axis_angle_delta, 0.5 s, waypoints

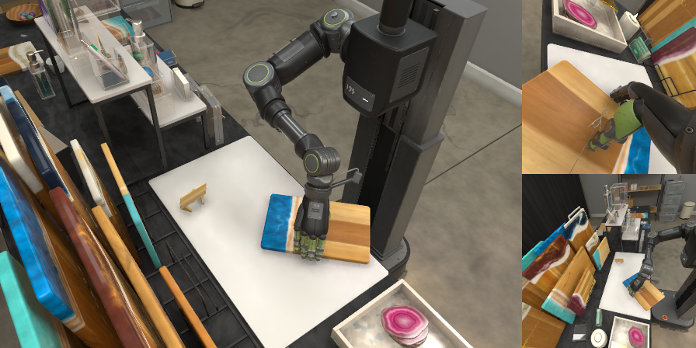R 381 180 29, -14 -10 -99, 72 68 -17, 83, tips 16 -2 113, 25 101 109, 7 102 114, -12 102 110, -29 98 91. Camera 884 635 961, -40 -56 -72, -82 57 1

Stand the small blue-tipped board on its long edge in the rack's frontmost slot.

position: -0.6 -1.8 -0.1; rotation: 0.03 0.00 -1.00 5.4; thumb: 0.0 0.0 0.0; index: 0.0 0.0 0.0; middle: 0.0 0.0 0.0; ring: 0.0 0.0 0.0; little: 0.0 0.0 0.0
